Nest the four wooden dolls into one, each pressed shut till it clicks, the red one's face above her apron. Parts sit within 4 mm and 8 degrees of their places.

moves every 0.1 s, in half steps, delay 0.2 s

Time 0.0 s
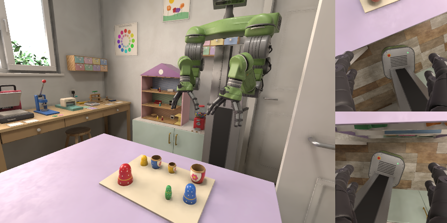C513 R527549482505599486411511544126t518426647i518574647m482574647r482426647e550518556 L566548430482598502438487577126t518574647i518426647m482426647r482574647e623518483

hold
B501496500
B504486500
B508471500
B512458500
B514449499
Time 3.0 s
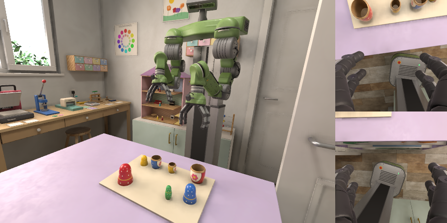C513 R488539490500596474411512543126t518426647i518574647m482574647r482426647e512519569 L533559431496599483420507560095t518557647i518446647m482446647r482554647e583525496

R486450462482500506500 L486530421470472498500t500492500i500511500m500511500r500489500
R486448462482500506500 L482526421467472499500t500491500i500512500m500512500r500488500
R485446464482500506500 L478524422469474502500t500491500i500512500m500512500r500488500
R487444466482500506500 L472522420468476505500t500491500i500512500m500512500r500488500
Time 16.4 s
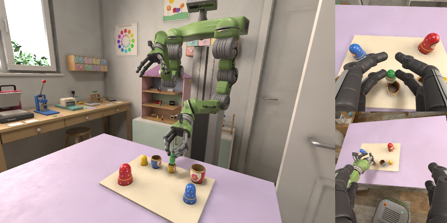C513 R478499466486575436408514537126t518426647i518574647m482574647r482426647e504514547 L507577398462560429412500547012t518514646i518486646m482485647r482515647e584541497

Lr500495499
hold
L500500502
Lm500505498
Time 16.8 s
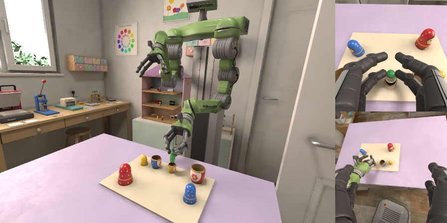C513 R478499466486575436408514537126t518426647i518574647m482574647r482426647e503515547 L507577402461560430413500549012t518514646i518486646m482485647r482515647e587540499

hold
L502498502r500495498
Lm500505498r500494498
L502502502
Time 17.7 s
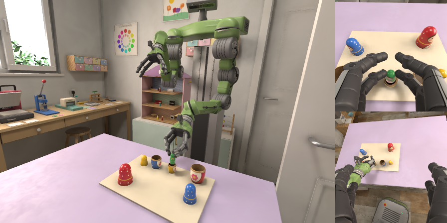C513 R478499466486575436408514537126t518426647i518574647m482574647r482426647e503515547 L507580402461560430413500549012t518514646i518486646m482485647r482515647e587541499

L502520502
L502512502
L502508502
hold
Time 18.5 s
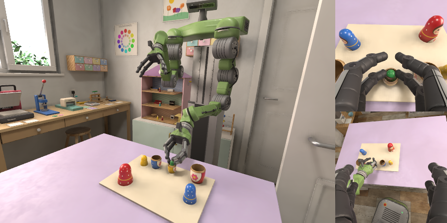C513 R478499466486575436408514537126t518426647i518574647m482574647r482426647e503515547 L507588402461560430413501549012t518514646i518486646m482485647r482515647e586542499

Lt500511500m500489499r500511498
Lm500489500r500511500
Lt500503500i500496500m500493501r500508501
Lr500504502
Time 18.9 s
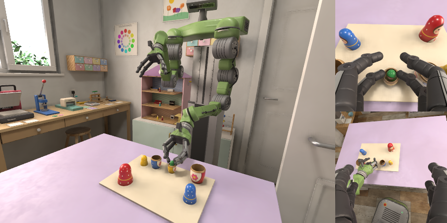C513 R478499466486575436408514537126t518426647i518574647m482574647r482426647e503515547 L507588402462560430413501549035t518526647i518475646m482478646r482522645e586542499

L497490503
L494480507
L478474518498492502500
L458474532496480501500
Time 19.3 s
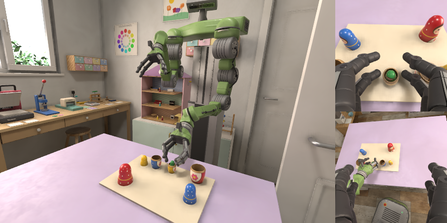C513 R478499466486575436408514537126t518426647i518574647m482574647r482426647e503515547 L506587402461560430413501549039t518527647i518472646m482473647r482528647e586541498

L445476539493470503500
L442484541493466505500
L444490541493464505500
L445492539493464503500
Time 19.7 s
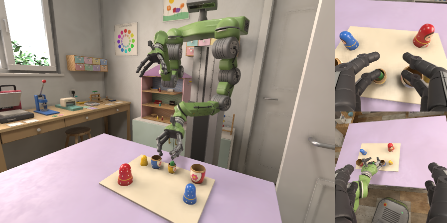C513 R478499466486575436408514537126t518426647i518574647m482574647r482426647e504514547 L498583408472557423406501535039t518527647i518472646m482473647r482528647e581542493

L445494539492464500500
L444496541492464500500
L444496541493466503500
L446498542494468501500
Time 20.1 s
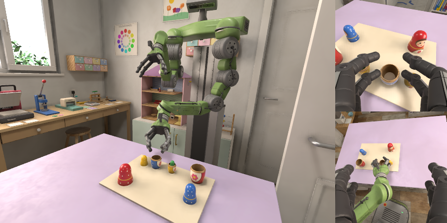C513 R478499466486576436408514537126t518426647i518574647m482574647r482426647e504514547 L487581416492552415400501510039t518527647i518472646m482473647r482528647e563541489

L454498535496474501500
L466496525498482500500
L480498516500490500500
L490498510500496500500
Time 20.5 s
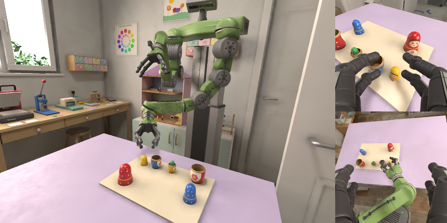C513 R478499466486575436408514537126t518426647i518574647m482574647r482426647e504514547 L478581423508548413400500491039t518527647i518472646m482473647r482528647e548537488

hold
hold
hold
hold
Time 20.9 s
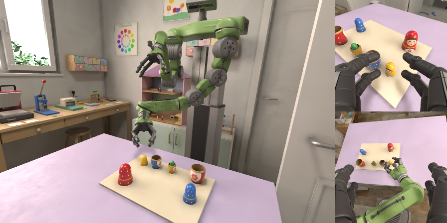C513 R478499466486575436408514537126t518426647i518574647m482574647r482426647e504514547 L474581425512548413401500486039t518527647i518472646m482473647r482528647e542534488

L502512490
L504526480
L509540469
L508546463
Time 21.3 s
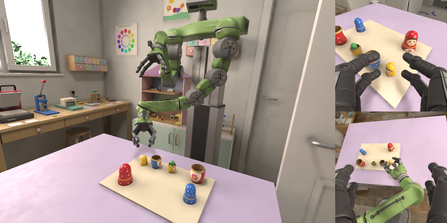C513 R478499466486575436408514537126t518426647i518574647m482574647r482426647e504515547 L475582424512548413401500486039t518527647i518472646m482473647r482528647e541534488

L508540465
L505528477
L505516487
L503508495
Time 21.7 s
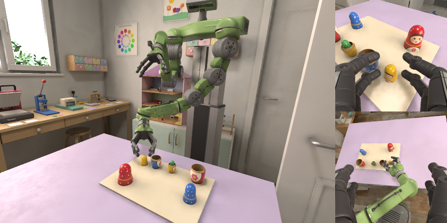C513 R478499466486575436408514537126t518426647i518574647m482574647r482426647e504515547 L476590417513548413401500486039t518527647i518472646m482473647r482528647e539534485

L502502498
hold
hold
Lt500497500i500502500m500503500r500497500
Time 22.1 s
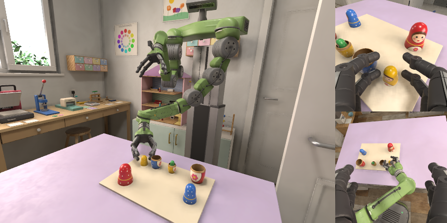C513 R478499466486575436408514537126t518426647i518574647m482574647r482426647e504515547 L476593415512548413401500486039t518527647i518472646m482473647r482528647e538534484

Lt500495500i500508500m500505500r500495500
Li500505500r500495500
Lt500495500i500505500m500505500r500495500
Lt500495500i500505500m500505500r500495500
Lt500498499i500503499m500503499r500496499
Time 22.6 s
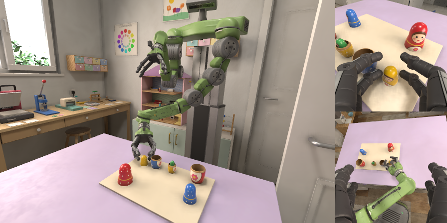C513 R478499466486575436408514537126t518426647i518574647m482574647r482426647e504515547 L476593415512548413401500486029t518523646i518477646m482477647r482524647e538534484

Lt500490497i500516495m500516495r500484495
Lt500482492i500526488m500527488r500473488
Lt500480491i500528486m500531485r500469485
Lt500507504i500490505m500501501r500499501
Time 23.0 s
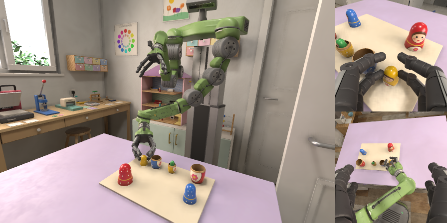C513 R478499466486575436408514537126t518426647i518574647m482574647r482426647e504515547 L476593415512548413401500486012t518515645i518487644m482481646r482519646e538534484

L502496500t500510505i500485507m500500501
L504484501
L504466499500502500500t500504501m500502500
L511442496500510500500r500497499
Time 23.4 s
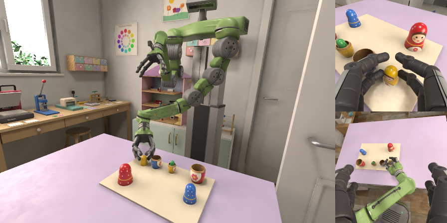C513 R478499466486575436408514537126t518426647i518574647m482574647r482426647e504515547 L476592415512548413401500486014t518516646i518486646m482480647r482520647e538534484

L524422493500520500500m500503499
L548422484500528500500m500504499r500496499
L569432474498532500500r500496499
L587460466498536500500m500504499
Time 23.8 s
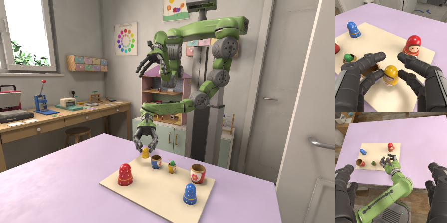C513 R478499466486575436408515537126t518426647i518574647m482574647r482426647e504515547 L479580414504549413400500496020t518518647i518482647m482480647r482520647e548537486

L596486463498536500500m500505499
L593508465498532500500m500505498r500495498
L582516469498526500500
L560516478498518500500m500506498
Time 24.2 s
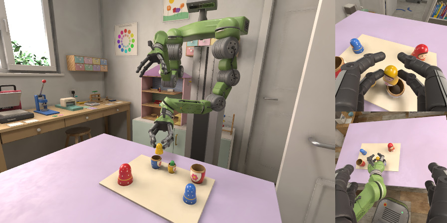C513 R478499466486575436408514537126t518426647i518574647m482574647r482426647e503515547 L498574406480549415403500523020t518518647i518482647m482480647r482520647e580541493

L541510488498510500500r500494498
L522506494498506502500
L513504497
Lm500507498
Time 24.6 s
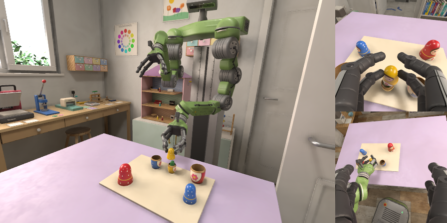C513 R478499466486575436408514537126t518426647i518574647m482574647r482426647e503515547 L506576403472549417405500532020t518518647i518482647m482480647r482520647e587541497

Lr500493498
hold
hold
L502516502m500508498
L502532500
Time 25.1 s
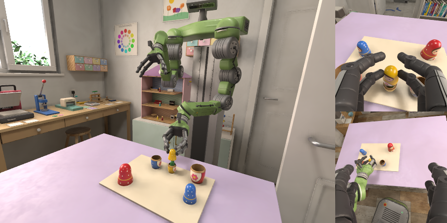C513 R478499466486575436408514537126t518426647i518574647m482574647r482426647e503515547 L507577402471548417405500532020t518518647i518482647m482480647r482520647e588541498

L504536501r500492498
L502526500m500508497
L502520502
L500514502m500509497
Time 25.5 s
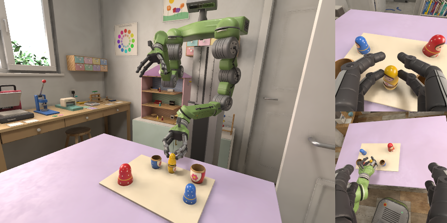C513 R478499466486575436408514537126t518426647i518574647m482574647r482426647e503514547 L508583402471548417405500532020t518518647i518482647m482481647r482520647e588542498

L502512502r500491497
L502514502
L502516502
L502514500r500490497
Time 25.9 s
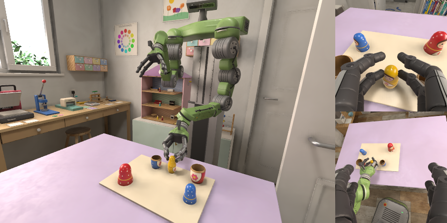C513 R478499466486575436408514537126t518426647i518574647m482574647r482426647e504515547 L507586403471548417405499532020t518518647i518482647m482481647r482520647e588542498

L502510500m500509497
L502508500m500510497
L502508500500500498500
hold
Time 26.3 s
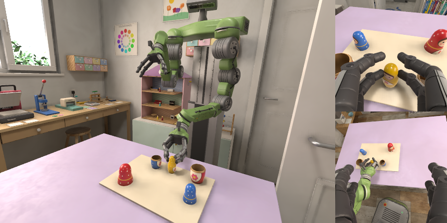C513 R478499466486575436408514537126t518426647i518574647m482574647r482426647e504515547 L507587403471548417405500533020t518518647i518482647m482480646r482519647e587543498

Lr500490497
Lm500511497
L502506500r500489497
L502502500
L502494500
L502480500m500512497
L498462502500504500500
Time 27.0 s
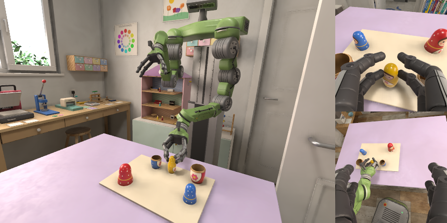C513 R478499466486575436408514537126t518426647i518574647m482574647r482426647e504515547 L507587403472548417405500533020t518518647i518482647m482480647r482519647e587543498

L484438509500512500500r500488497
L468424518500520500500e507494506
L447438529500526502500m500512496e498498498
L433466535500528500500r500488496e492500490
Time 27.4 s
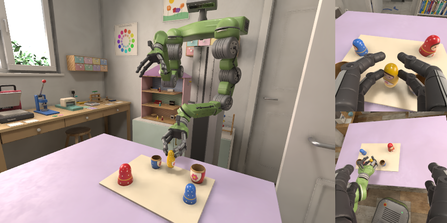C513 R478499466486575436408514537126t518426647i518574647m482574647r482426647e503515547 L504576404465548420408500540020t518518647i518482647m482481647r482519647e589541499

L438486530500522500500m500513496
L457500519500514500500r500487495
L475504513
L488502508
